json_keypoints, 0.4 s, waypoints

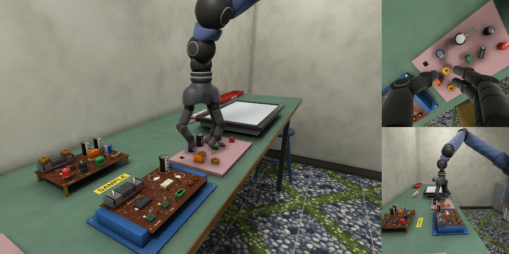R 691 -6 64, 1 -1 -100, -47 -88 1, 31, tips 0 -27 176, 15 26 178, -15 26 178. Camera 279 472 311, 65 -69 -31, -73 -69 -1
{"arm": {"points": [689.6, -4.7, 183.6, 702.6, 16.3, 63.4, 678.7, -28.6, 63.8], "thumb": [0.0, -27.4, 176.5], "index": [15.2, 25.8, 177.7], "middle": [-15.2, 26.2, 177.7]}}

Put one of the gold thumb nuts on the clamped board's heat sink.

{"arm": {"points": [688.3, -4.2, 151.8, 701.2, 16.7, 31.7, 677.4, -28.0, 32.0], "thumb": [0.0, -27.5, 176.4], "index": [15.2, 25.3, 177.5], "middle": [-15.2, 26.2, 177.6]}}
